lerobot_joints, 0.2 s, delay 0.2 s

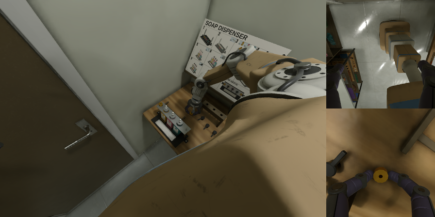R joints 57 57 -112 69 -37 -1 76, 292 -502 866, 0 0 -100, 87 49 0, 23, tips 0 -20 146, 0 20 147. L joints 142 21 -121 96 -84 56 -118, 332 229 1364, -18 0 -98, 0 -100 0, 126, tips 0 75 146, 0 -74 147. Torso joints 727. Base. Head -40 55. Camera 70 -48 1586, 44 -37 -82, -64 -77 0
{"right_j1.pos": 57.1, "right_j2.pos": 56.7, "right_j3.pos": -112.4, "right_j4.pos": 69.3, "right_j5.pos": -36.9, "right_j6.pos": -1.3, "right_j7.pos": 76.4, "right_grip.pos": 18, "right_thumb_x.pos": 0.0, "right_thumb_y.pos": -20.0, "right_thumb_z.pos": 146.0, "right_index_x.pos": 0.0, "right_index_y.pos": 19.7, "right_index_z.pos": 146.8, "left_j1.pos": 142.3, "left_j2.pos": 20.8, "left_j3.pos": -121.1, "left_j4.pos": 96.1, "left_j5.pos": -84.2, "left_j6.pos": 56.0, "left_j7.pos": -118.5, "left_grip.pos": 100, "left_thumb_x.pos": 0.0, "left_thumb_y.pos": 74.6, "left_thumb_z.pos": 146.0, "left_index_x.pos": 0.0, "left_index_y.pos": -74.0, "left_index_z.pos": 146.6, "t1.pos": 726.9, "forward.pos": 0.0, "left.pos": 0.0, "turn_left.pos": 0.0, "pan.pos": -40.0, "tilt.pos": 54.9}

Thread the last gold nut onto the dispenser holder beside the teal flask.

{"right_j1.pos": 58.9, "right_j2.pos": 58.8, "right_j3.pos": -112.0, "right_j4.pos": 72.6, "right_j5.pos": -38.9, "right_j6.pos": -2.4, "right_j7.pos": 76.6, "right_grip.pos": 4, "right_thumb_x.pos": 0.0, "right_thumb_y.pos": -9.5, "right_thumb_z.pos": 142.4, "right_index_x.pos": 0.0, "right_index_y.pos": 3.5, "right_index_z.pos": 141.1, "left_j1.pos": 142.3, "left_j2.pos": 20.8, "left_j3.pos": -121.1, "left_j4.pos": 96.2, "left_j5.pos": -84.2, "left_j6.pos": 56.0, "left_j7.pos": -118.4, "left_grip.pos": 100, "left_thumb_x.pos": 0.0, "left_thumb_y.pos": 74.6, "left_thumb_z.pos": 146.0, "left_index_x.pos": 0.0, "left_index_y.pos": -74.0, "left_index_z.pos": 146.6, "t1.pos": 726.9, "forward.pos": 0.2, "left.pos": -0.1, "turn_left.pos": 0.0, "pan.pos": -39.9, "tilt.pos": 54.9}
